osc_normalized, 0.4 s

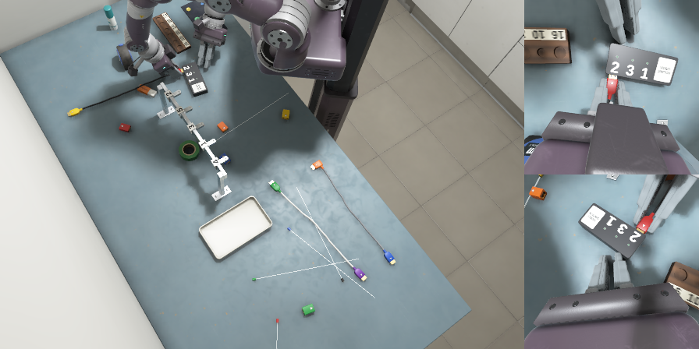R 303 19 20, 18 62 -76, 96 -29 0, 14. L 392 62 21, -36 -19 -91, -47 88 0, 19. Base. Camera 108 954 1292, -2 -40 -92, -100 -7 5

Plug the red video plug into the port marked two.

[0.019, 0.009, -0.009, 0.000, 0.000, 0.000, 0.69, -0.035, -0.019, 0.001, 0.000, 0.000, 0.000, 1.00, 0.000, 0.000, 0.000]
